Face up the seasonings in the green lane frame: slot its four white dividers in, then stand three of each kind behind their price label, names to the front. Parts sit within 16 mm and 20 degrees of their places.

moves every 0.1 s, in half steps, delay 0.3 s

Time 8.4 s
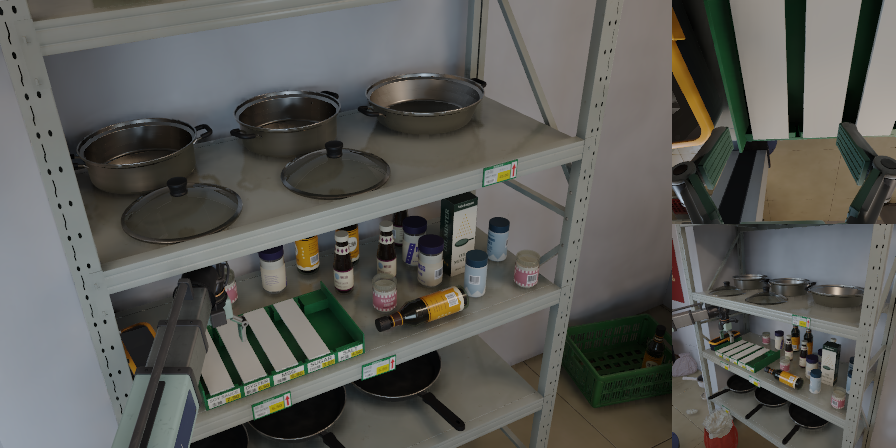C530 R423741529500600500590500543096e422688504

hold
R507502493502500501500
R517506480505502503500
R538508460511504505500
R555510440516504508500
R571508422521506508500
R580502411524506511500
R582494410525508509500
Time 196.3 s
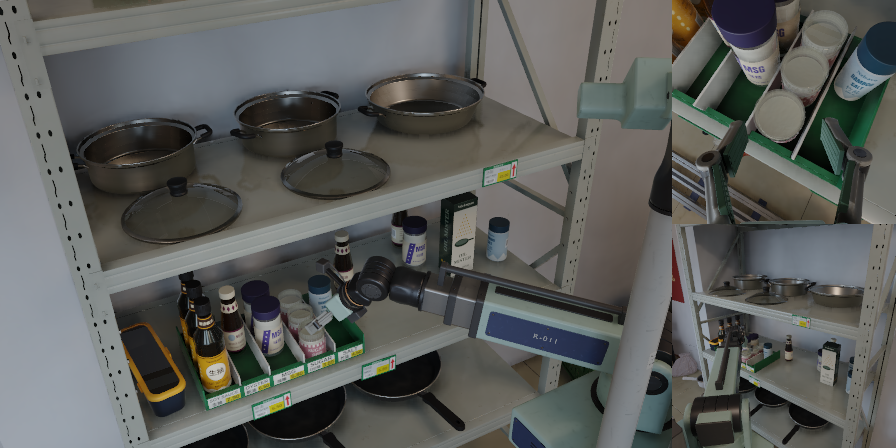C530 R483736545446574540559500581072e537696515

R609494608498542499500
R611494609499542497500
R612494607499544497500
R615496607498544496500
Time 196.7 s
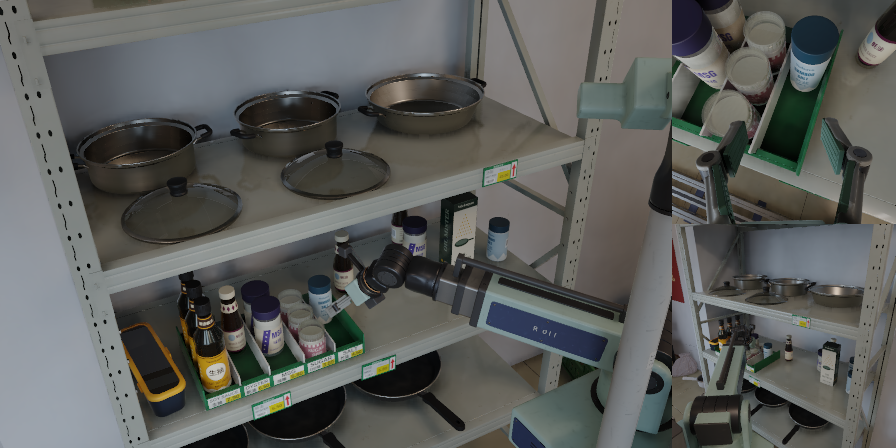C530 R497734559454575548573501569068e547695522

R616498605497544498500
R618500602497542498500
R620502598497542498500
R624502596497542498497
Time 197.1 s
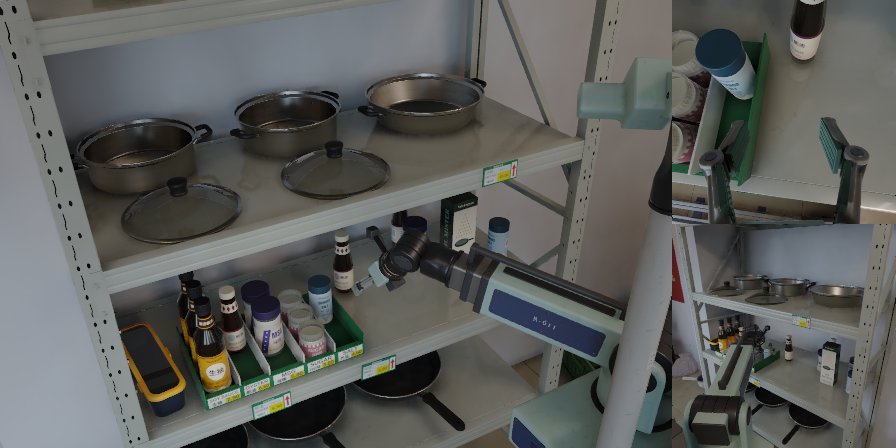C530 R516733577468576556588501548069e555694531

R627504591495542497500
R629506587495542497500
R632508582495542497500
R633508578495542497500
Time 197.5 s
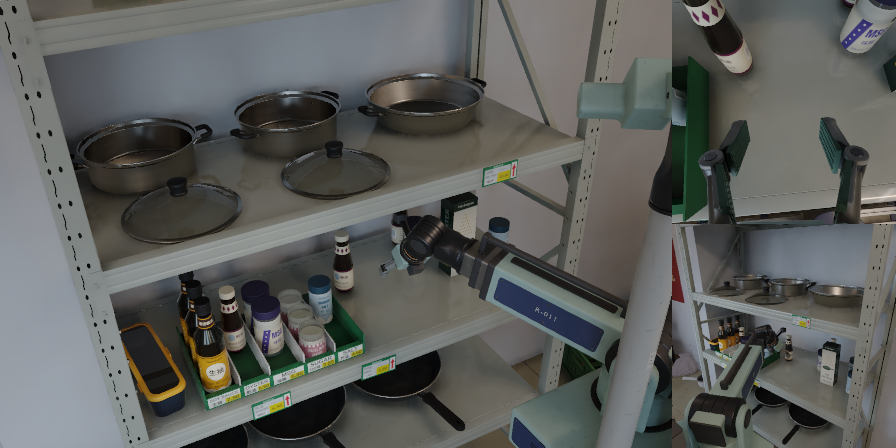C530 R532733590480578560595501531069e564693541

R637508571494540498500
R640508566494540498500
R642508560494538498500
R644506557496536500500
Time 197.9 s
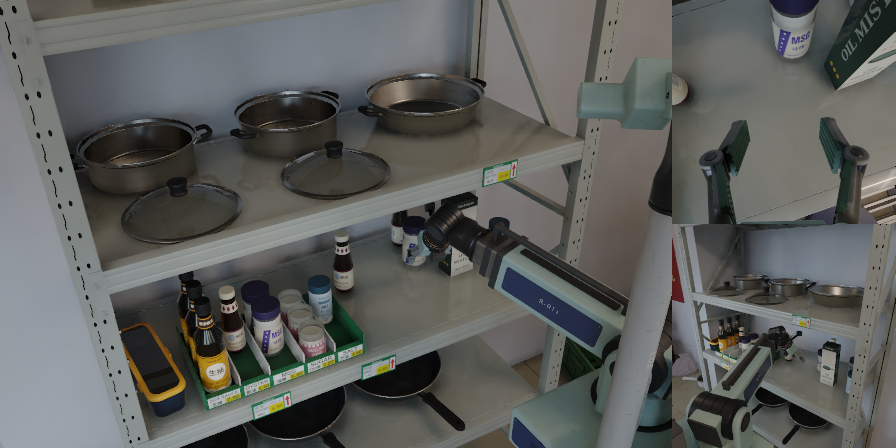C530 R552735603494580560600500510067e573693551

R644504554498534499500
R644500557503532499500
R635494567512528496500
R620486579523522493500
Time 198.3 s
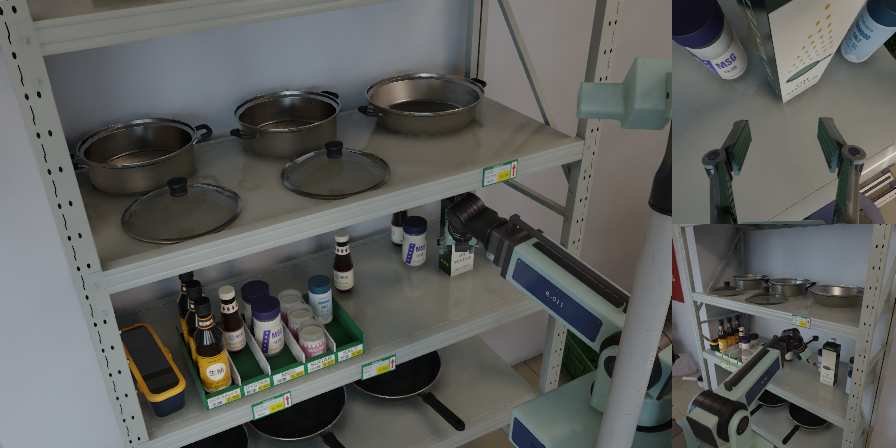C530 R574736612505582558600500490066e585693559

R594480586534514491500
R568476584540508490500
R543476570538504489500
R525480554531500492500
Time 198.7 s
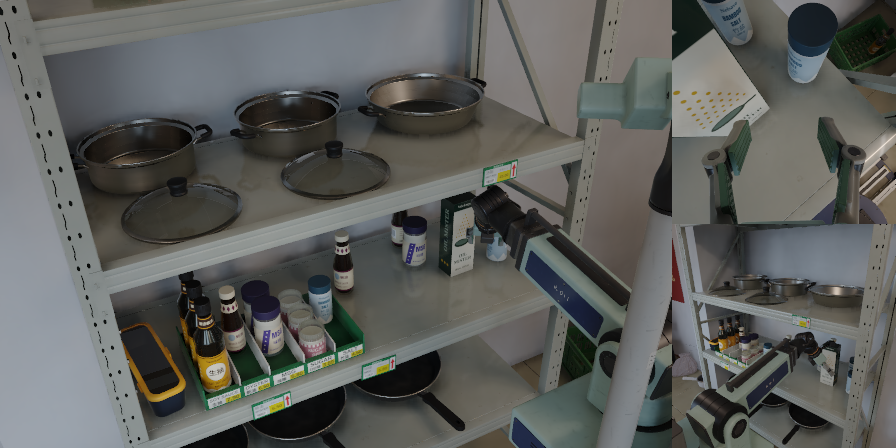C530 R596734624516576563597500476066e596695566

R511486535
R504492519512498496500
hold
hold
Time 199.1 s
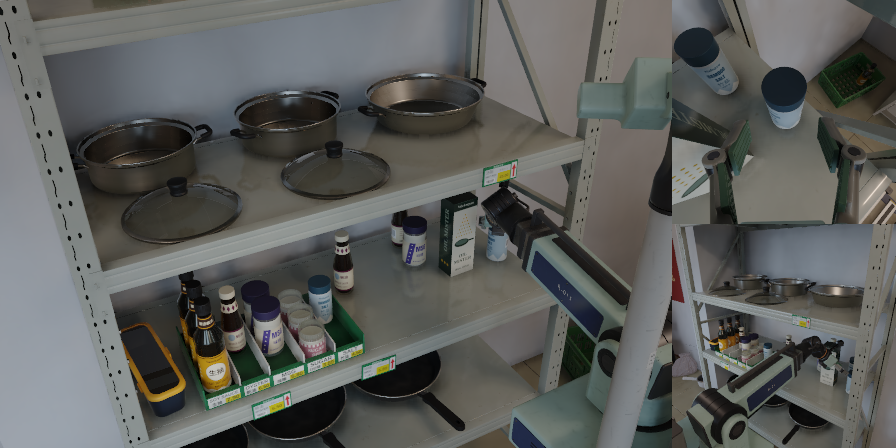C530 R601731634520564574597500474066e599698568

R500500500
hold
R501502503
R506512513
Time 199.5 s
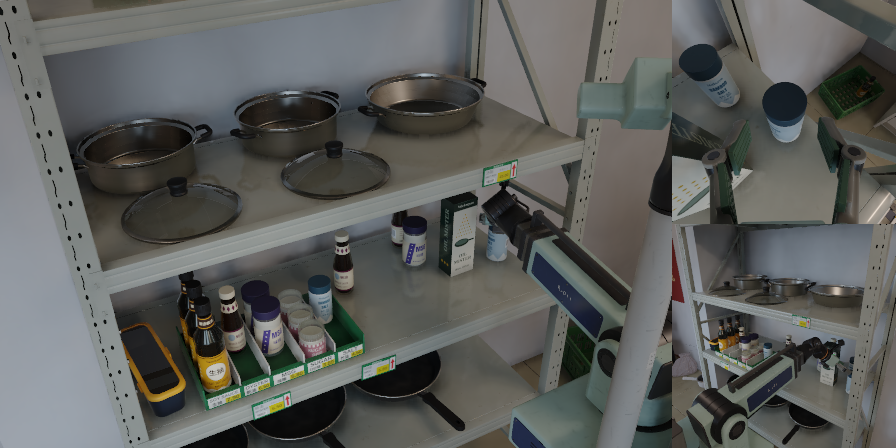C530 R601731635520562576597500475066e599698568

R509524527
R512534541
R515540547
R512540548
R512536544
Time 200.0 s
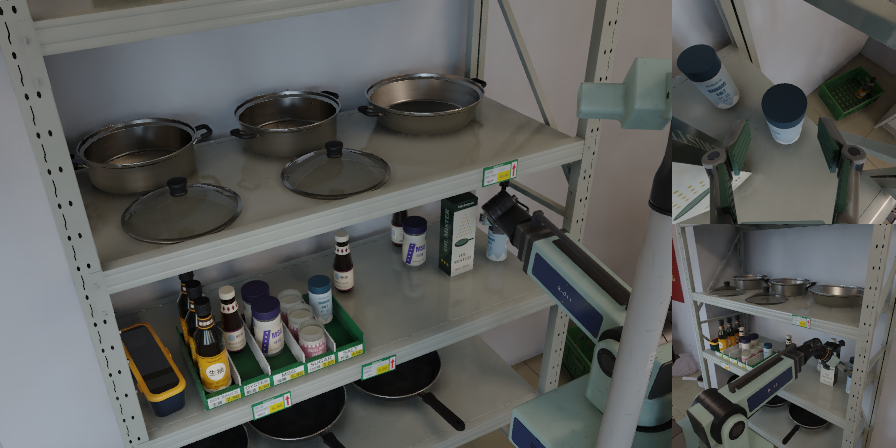C530 R602733638520562576597500475066e600701571

R510530537
R508524529
R506516520
R504510512
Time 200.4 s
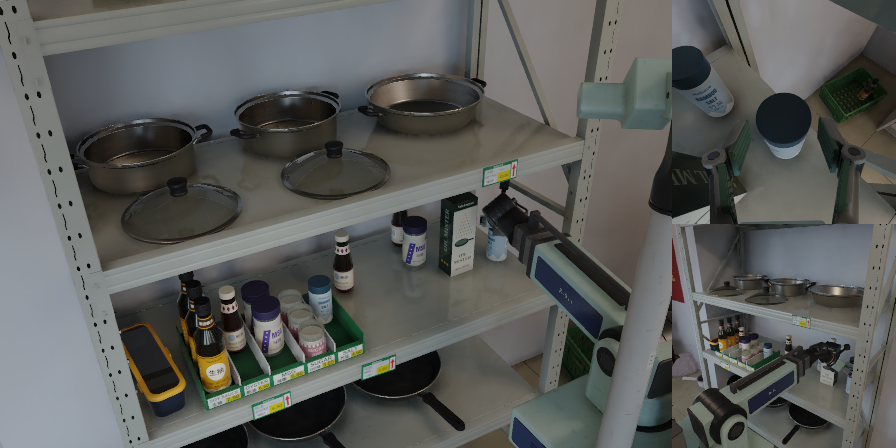C530 R604739645520562576597500475066e601705578

hold
hold
R500500500500500500460
R500500500500500500460
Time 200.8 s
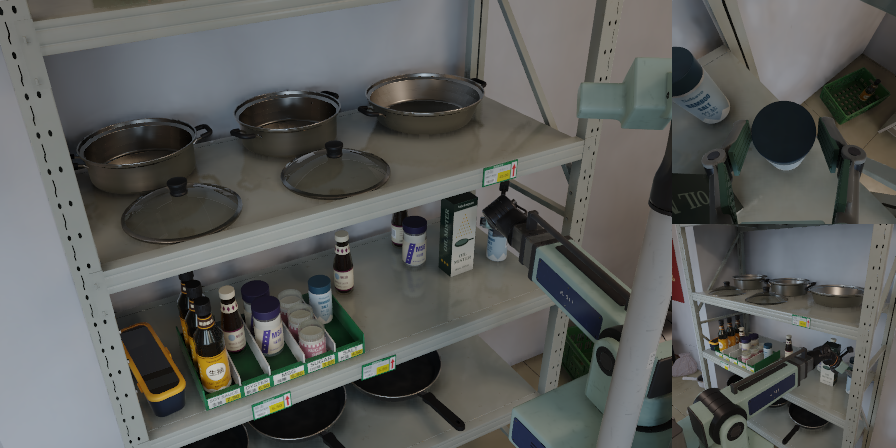C530 R605741647520562576597500475066e601707580

R500500500500500500460
R500500500500500500460
R500500500500500500490
R500500500500500500490
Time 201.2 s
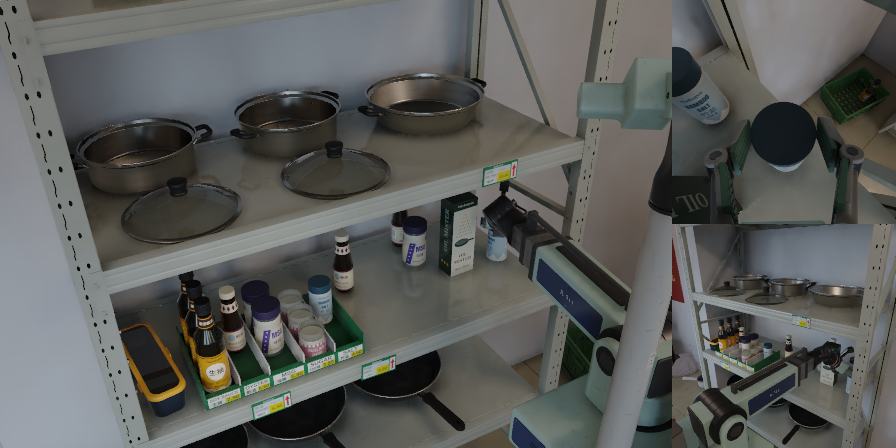C530 R605741647520562576597500475057e601707580

R500500500500500500490
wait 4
R500482500
R499464497500502500500
R500452481500506500500
R498450456500514500500
R486452422500522500500
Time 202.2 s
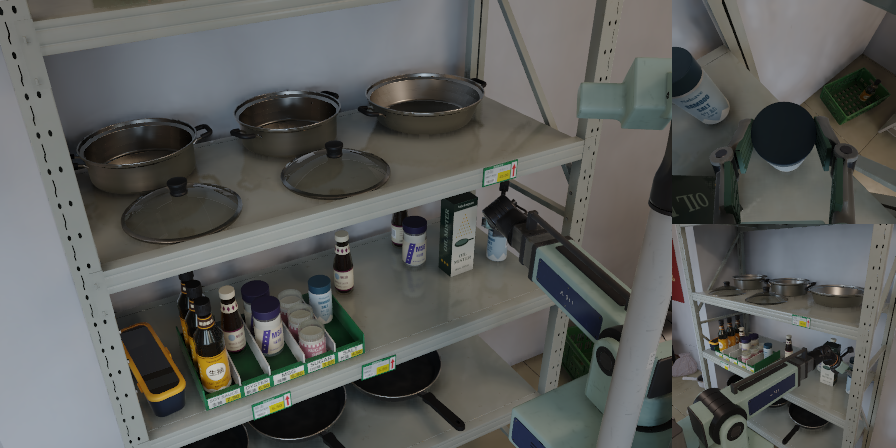C530 R605740647520562576597500475057e601705580

R471456393500526500500
R448458381502526501500
R426464379502524501500
R402468390
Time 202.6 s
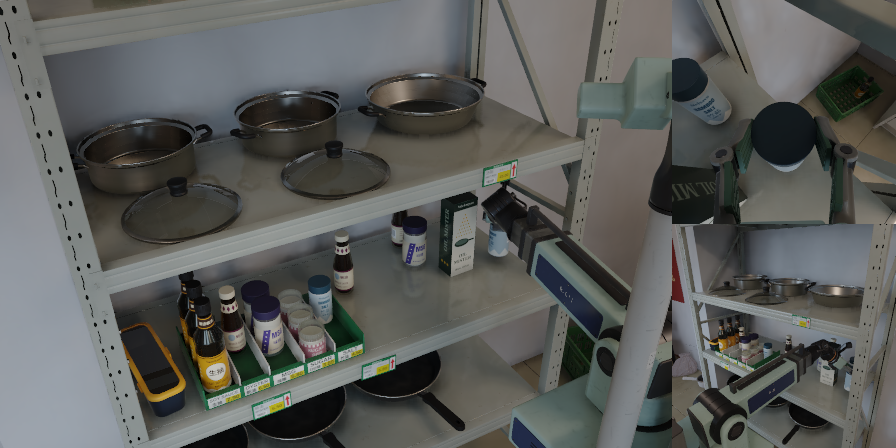C530 R604733640525562574595500468057e597699573

R384474400
R372478411500498500500
R364482420500490500500
R358486426500478500500
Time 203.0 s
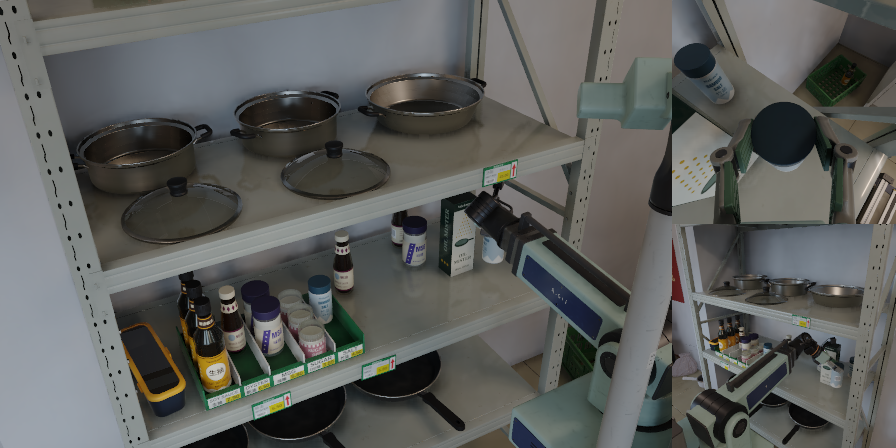C530 R593728623533562571590500457057e585696559

R354488431500470500500
R352492434500462500500
R351494436500454500500
R353494437500450500500
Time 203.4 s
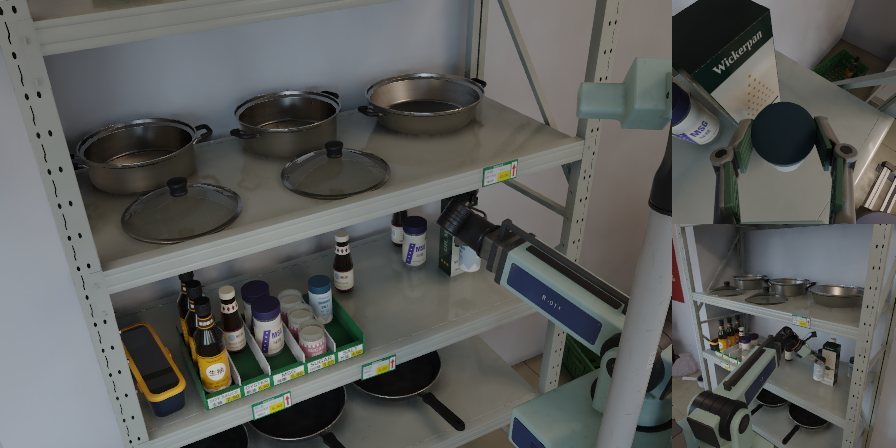C530 R573725610530562573593500462057e571694549

R356492439500446500500
R364490439500444500500
R370488440500444500500
R377488440500444500500
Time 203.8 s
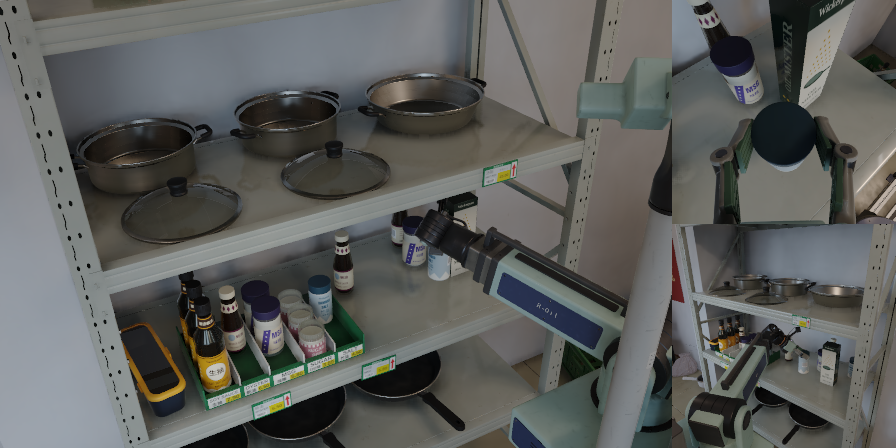C530 R551724601513562578599500484057e561693539

R381488441500444500500
R387488439500444500500
R391490437500444500500
R395490438499444502500
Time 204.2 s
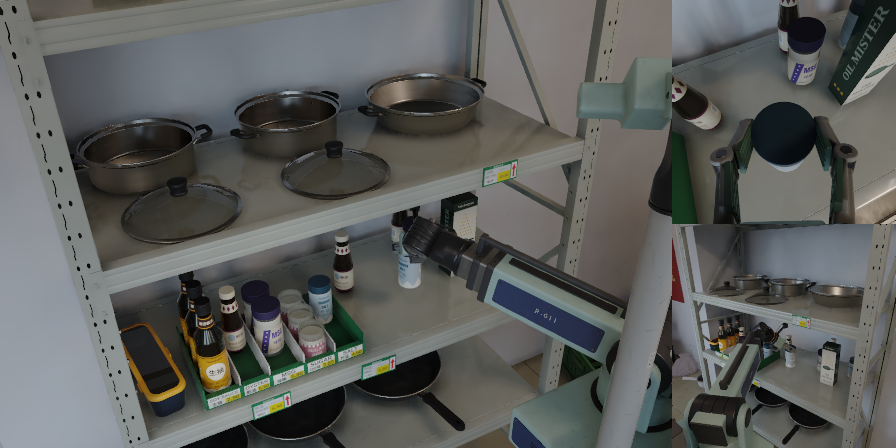C530 R532722592491562578599500512057e556692532

R399492435501444503500
R403492436501446503500
R406494435502446501500
R411496438500446500500
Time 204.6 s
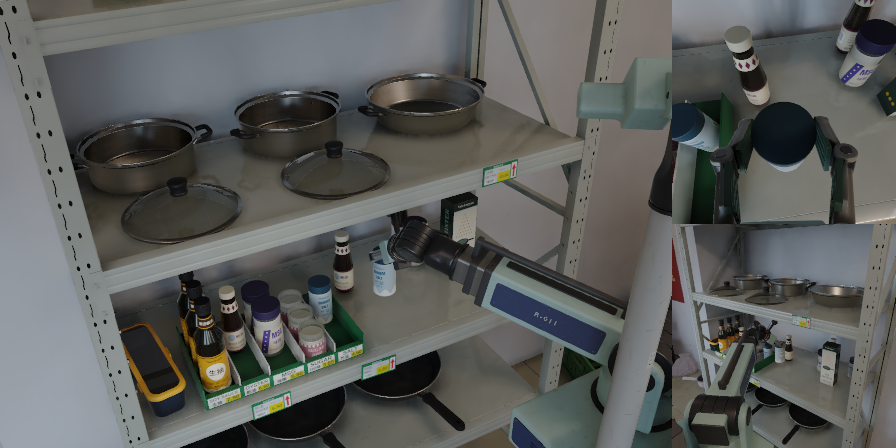C530 R514721581467562571591500542057e553690528

R418498443500444500500
R424502451500444500500
R433504460502444501500
R442508472502448501500
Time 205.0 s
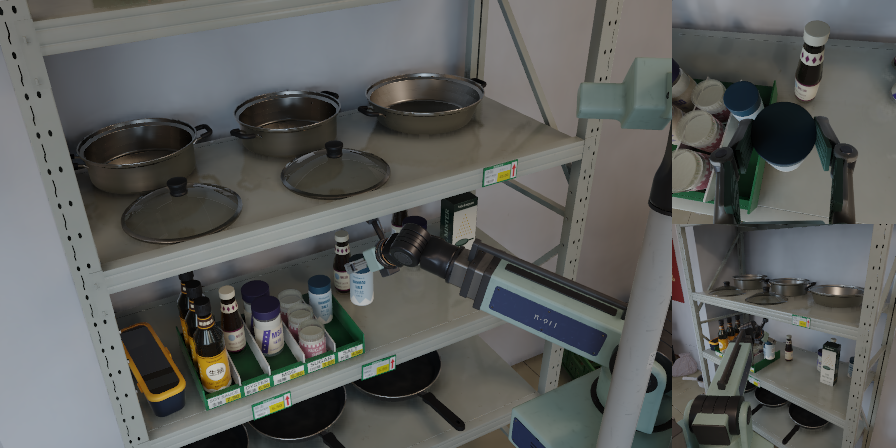C530 R502720573451562561578500563057e551690526

R453508481501450503500
R463510491499456502500
R471510498499460502500
R477508502500466500500
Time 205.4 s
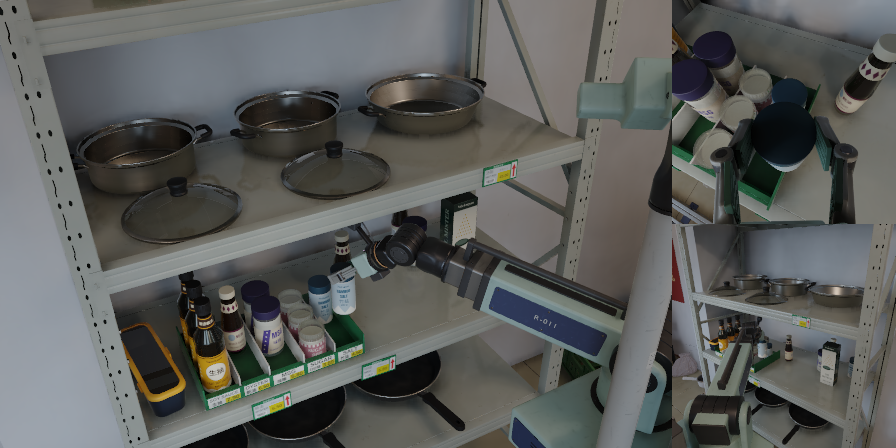C530 R492721567436562545558500582057e549691529

R483508504500472500500
hold
hold
hold
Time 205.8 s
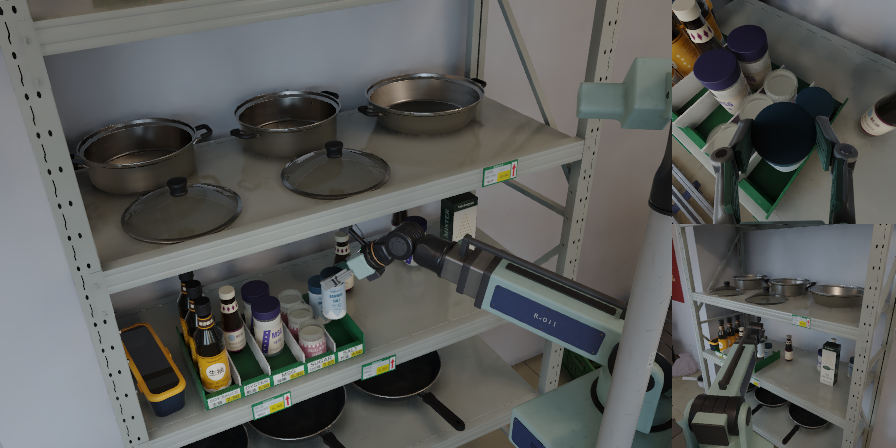C530 R487723566427562530538500593057e549692536

hold
hold
R498518503
R496534507
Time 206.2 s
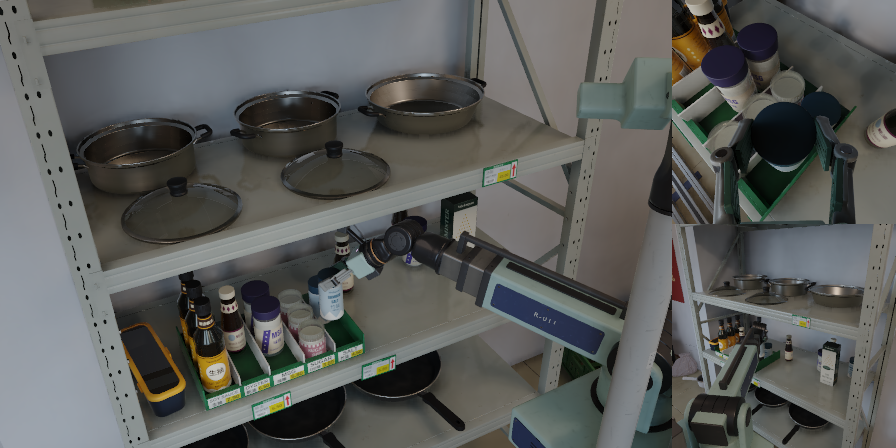C530 R486724566426562527534500594057e549692537

R496552509
R496556509
R497554508
R498548506
R500542504
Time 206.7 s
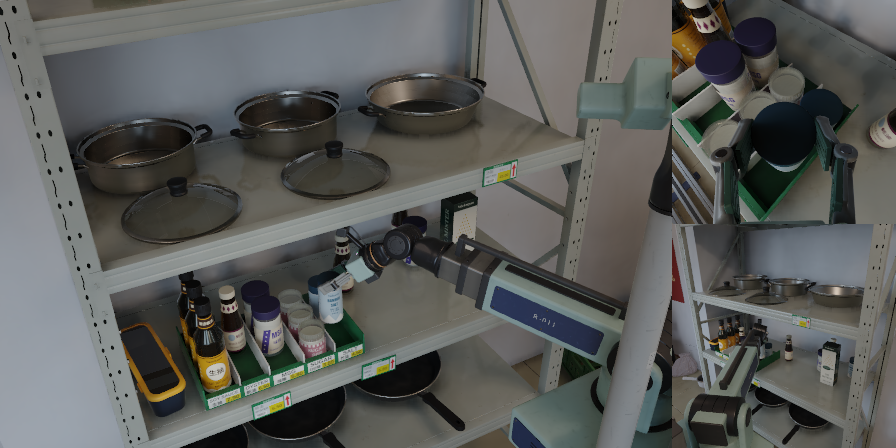C530 R486729568426562527534500594057e548698538

R501534503
R499528502
R499524502
hold
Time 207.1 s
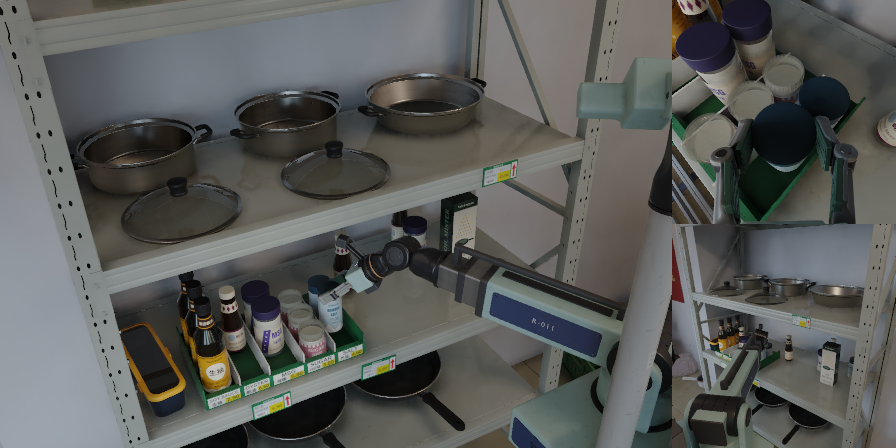C530 R485736569426562527534500594057e548703539

hold
hold
hold
R500500500500498500510
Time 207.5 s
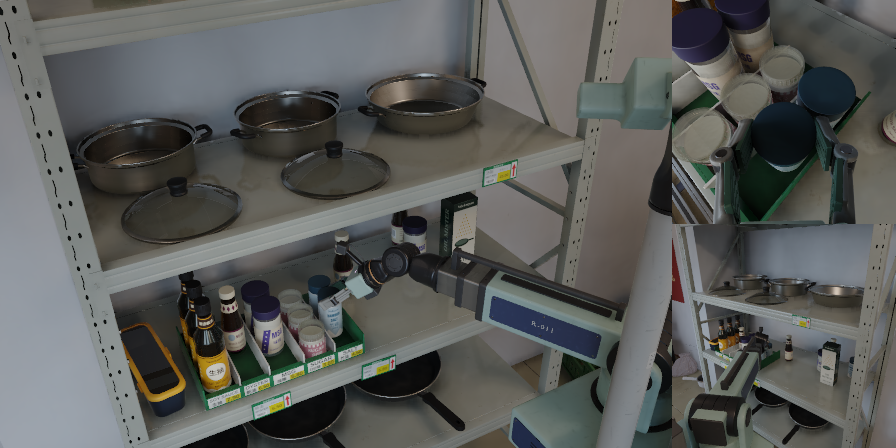C530 R485740569426562527534500594057e548706539

hold
hold
hold
R503498499
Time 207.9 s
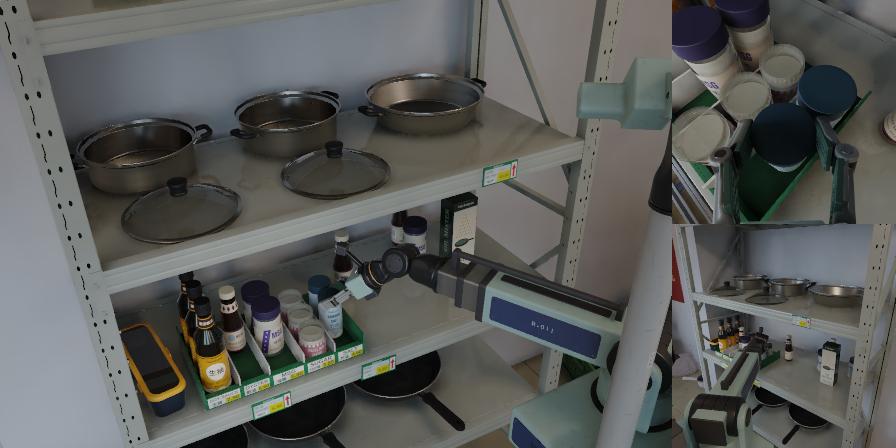C530 R485740569426562526534500594067e548706539

R513486494
R528468489
R546450484
R557438485500502500500
R566446497499504497500
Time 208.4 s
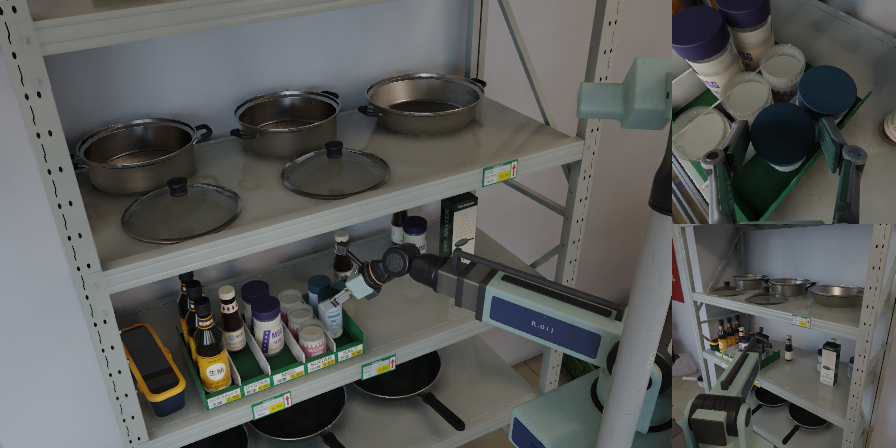C530 R486739568426562526533500594067e549705539

R570460516499506494500
R583480544496510488500
R597492567494514484500
R612504581493516481500
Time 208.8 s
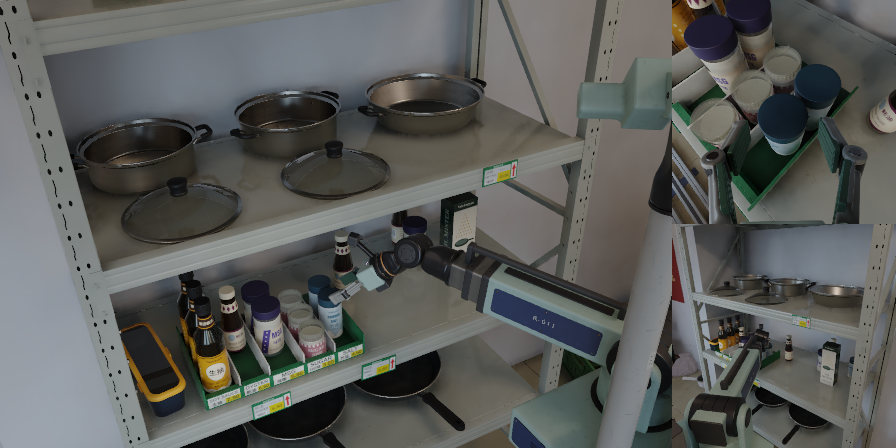C530 R494731567426562527534500594067e557698537

R620510587491518480500
R625518587491518480500
R628522586490520479500
R629524585490520482500
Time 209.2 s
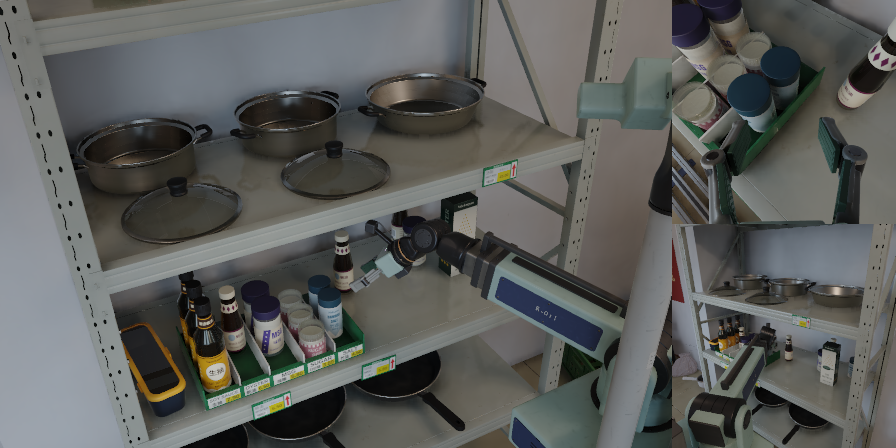C530 R509729576433568529540500591067e566694544

R631524581490520482500
R632522580491520485500
R636520577493520486503
R638516574491522487503
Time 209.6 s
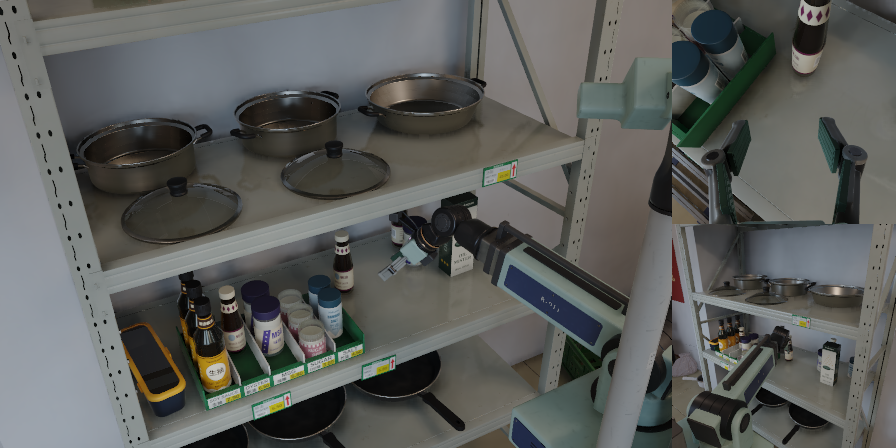C530 R530733591444577532550501586067e577693553

R637514571493522488500
R638510570495524492500
R638508570499524494500
R637504571501524498500
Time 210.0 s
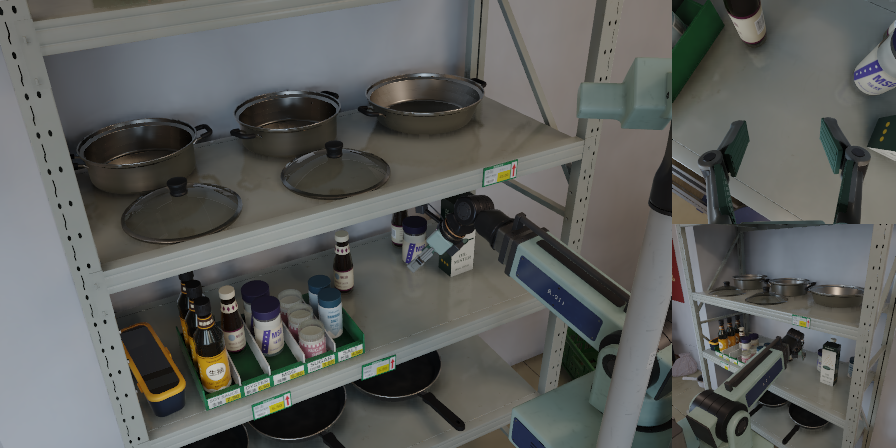C530 R551736602453582534559501581070e589693561

R637500571502524501500
R635496575505526503500
R634492576508528505500
R629488585512528508500
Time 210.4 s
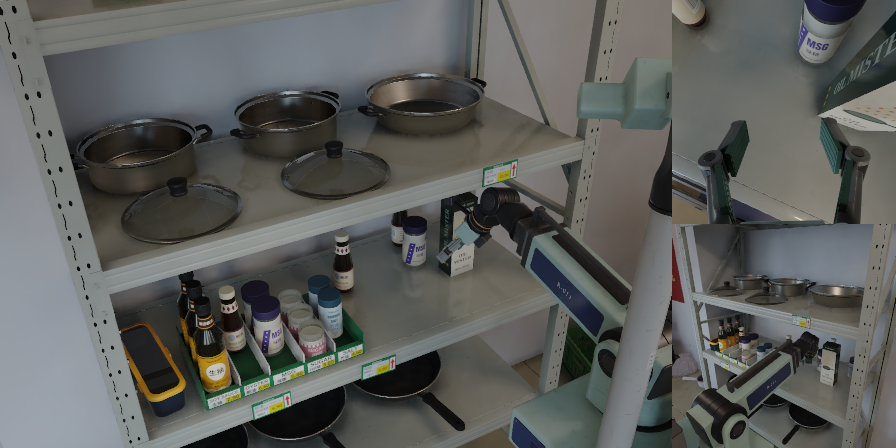C530 R572737613458582538568501573070e603694568

R618486594515528510500
R595486611517530511500
R566486623519528512500
R526486633520526513500
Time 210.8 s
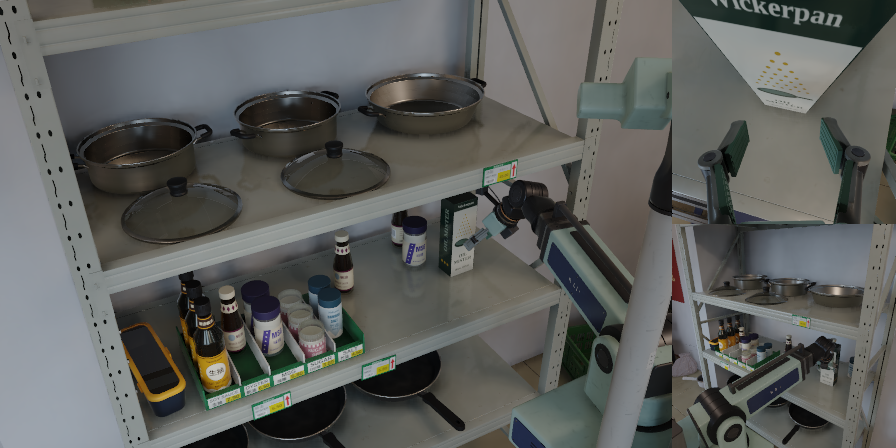C530 R589735623461580546577501564070e618694574

R490486638520520513500
R455486633521512511500
R434488622520504510500
R430490598518498509500
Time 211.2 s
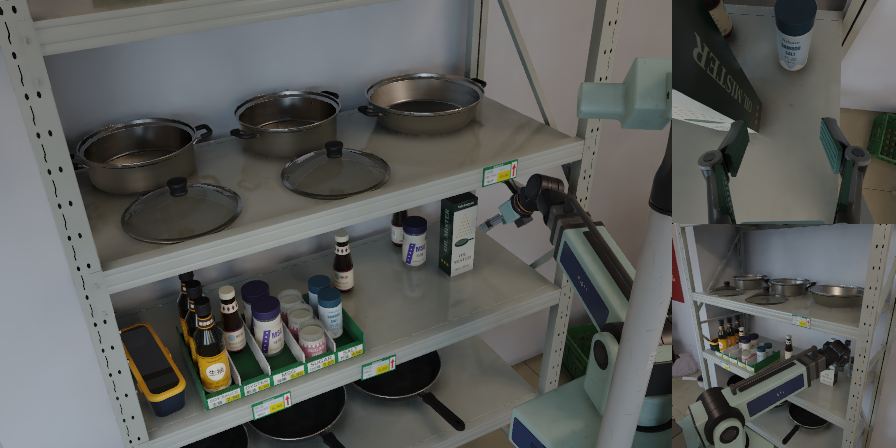C530 R599733642463572559585501553070e622696585

R438492572513496509500
R456494543508496505500
R476498523
hold
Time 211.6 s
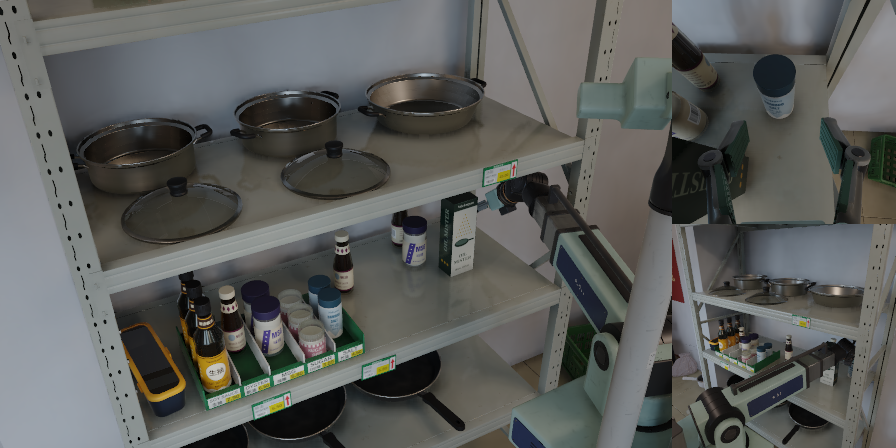C530 R590731660461564566586500550070e615698598

hold
hold
hold
R492510512
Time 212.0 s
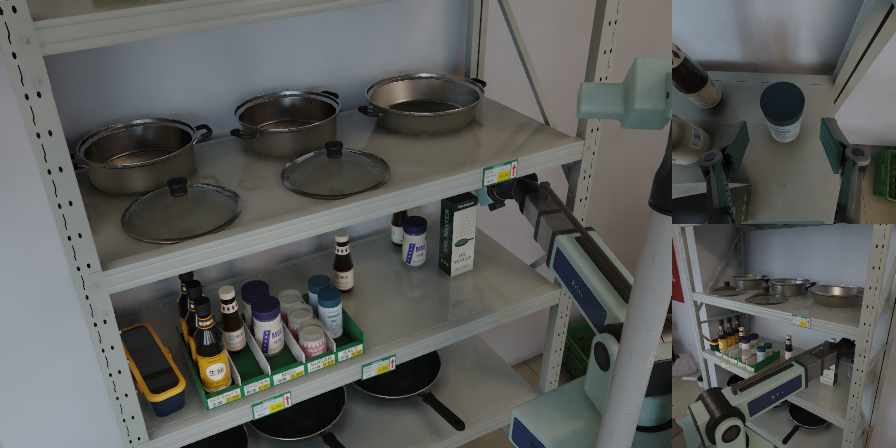C530 R586731664459562567586500552070e613698601

R482522524500498500500
R476534537
R472540544
R474538540
R476536537
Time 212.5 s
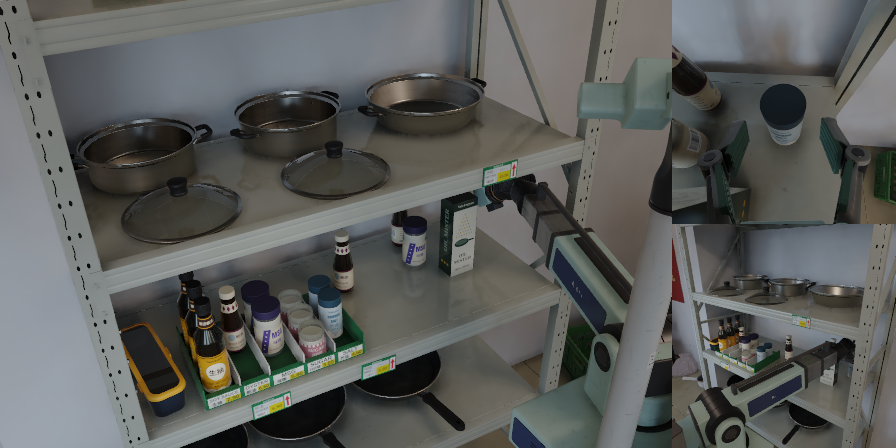C530 R584734667459562567585500552070e612700604

R481530530
R484524525500500500496
R489518517
R492510512
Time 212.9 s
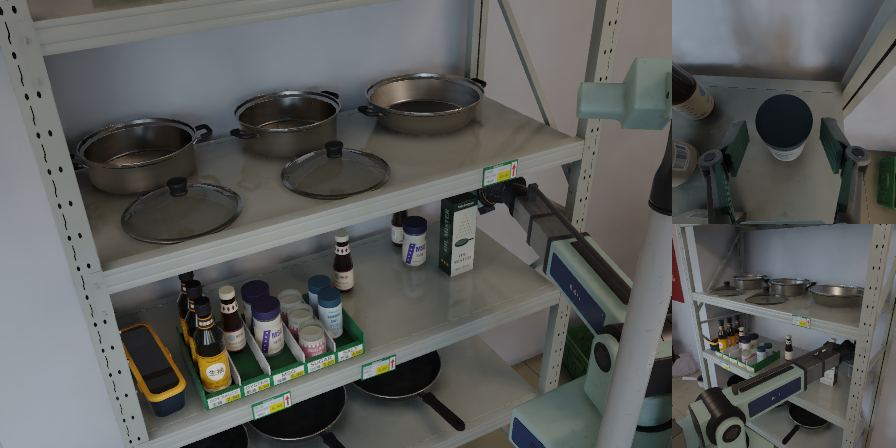C530 R580739672459562567585500552070e609705610

hold
hold
R500500500500500500460
R500500500500500500460
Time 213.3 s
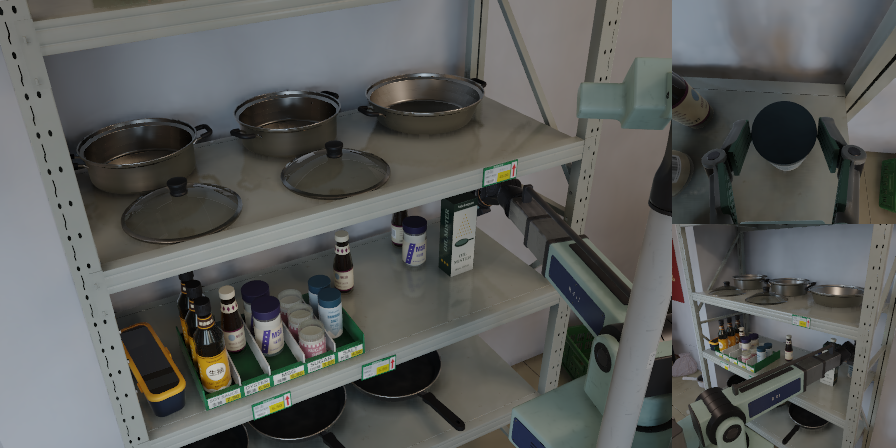C530 R579741675459562567585500552066e607707612

R500500500500500500460
R500500500500500500490
R500500500500500500490
R500500500500500500490
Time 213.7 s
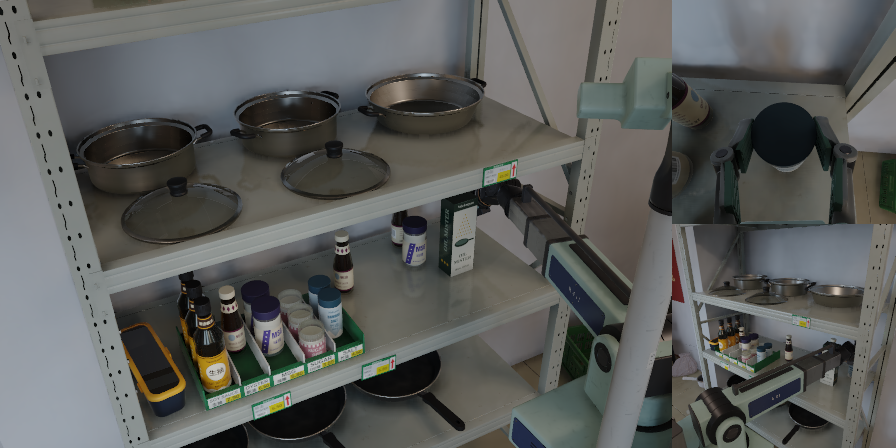C530 R579741675459562567585500552056e607707612

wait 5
R500482500
R504464498500502500500
R516454486500508500500
R533456467500514500500
R558464440500526500500
R574470417502538501500
R584476402502546501500
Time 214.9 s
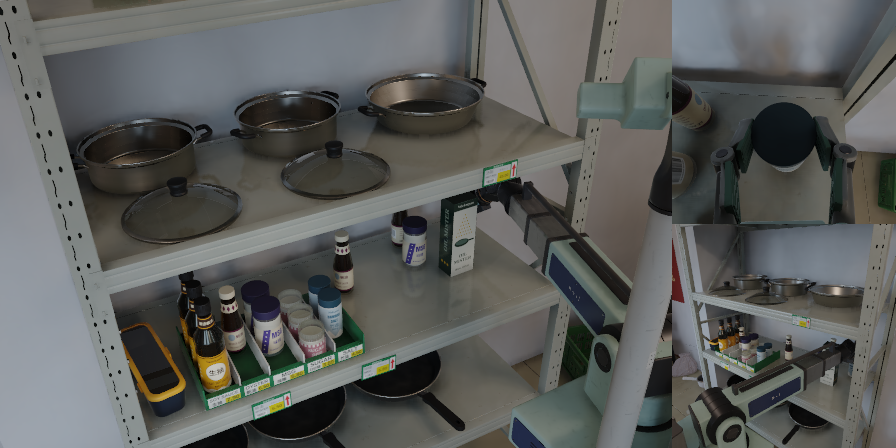C530 R581736673461562568587500550056e608702610

R583478396501552498500
R575478398501554498500
R563478402501554498500
R549478408502554501500
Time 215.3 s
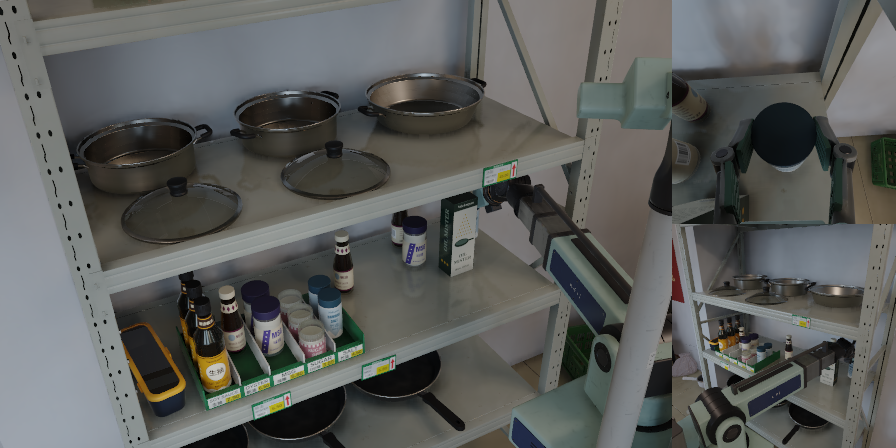C530 R591733662473562574594501534056e611699593

R536480414502554501500
R523480420500554500500
R510480421500556500500
R495480419500556500500
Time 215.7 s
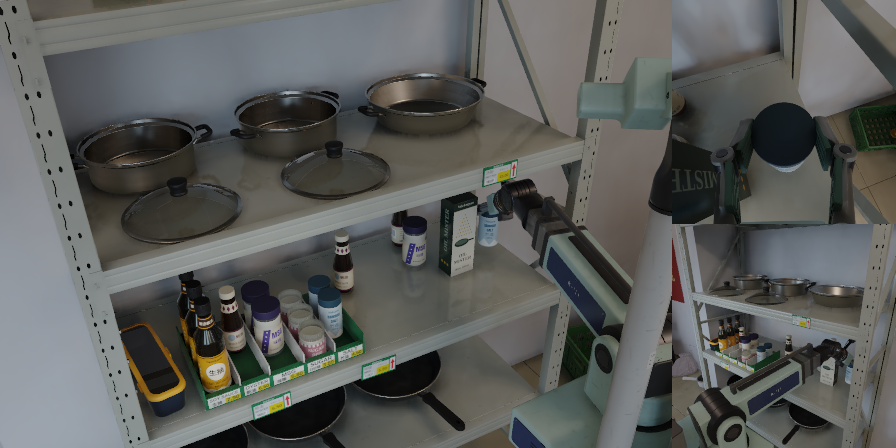C530 R601729646497562579600500504056e609697577

R478480415500554500500
R452480405501550498500
R424484399501542498500
R397488401503530499500
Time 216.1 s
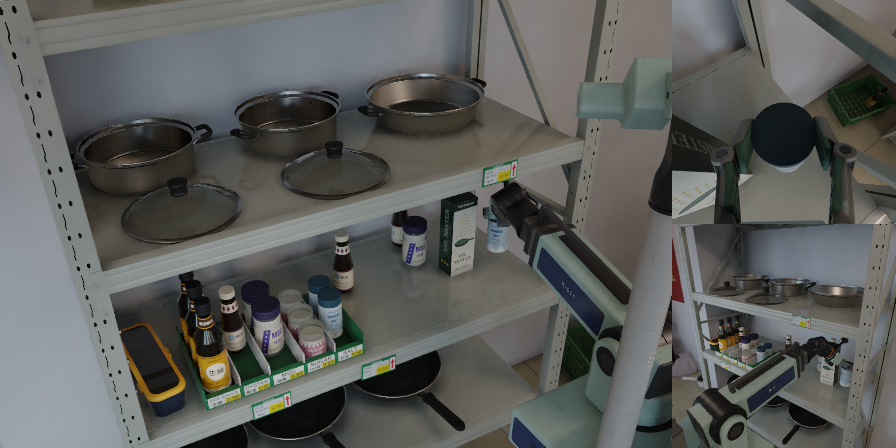C530 R602727635517562577598500479056e599695567

R378492408502514501500
R366496416500500500500
R358500421500488500500
R355500422498482499500
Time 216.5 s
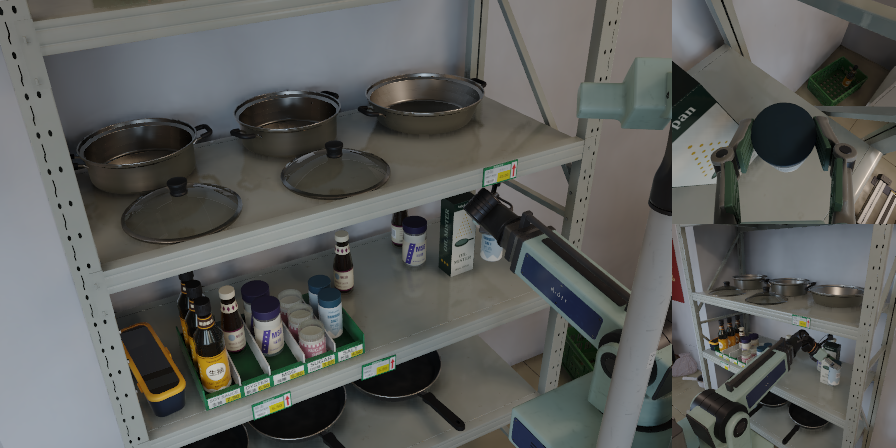C530 R591725620533561572591500459056e583694557

R355500422500476500500
R358496418499472502500
R360494415499468502500
R361490409497464501500
